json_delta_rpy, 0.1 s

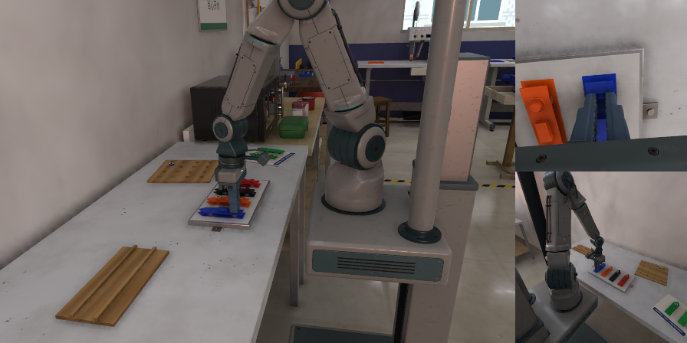R 372 40 39, 0 0 -100, 2 100 0, 9. Base. Camera 127 945 499, 18 -92 -36, -98 -18 -3

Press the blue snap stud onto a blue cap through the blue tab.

{"arm": {"rotation": {"roll": 0.0, "pitch": -0.2, "yaw": 0.0}, "grip": 0.17}}
